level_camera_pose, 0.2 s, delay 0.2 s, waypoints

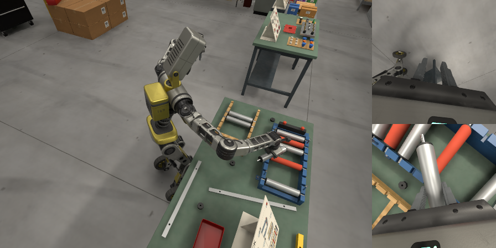R 544 1027 693, 34 93 16, 43 0 -90, 37. L 128 998 1702, 1 100 0, 95 -1 33, 34. Base. Camera 1155, 2 74 67, 100 -2 0
R636757423534593516543500410037 L532750676501600500595499533034 B500500500

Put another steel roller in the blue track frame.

R643755408537593500500500400001
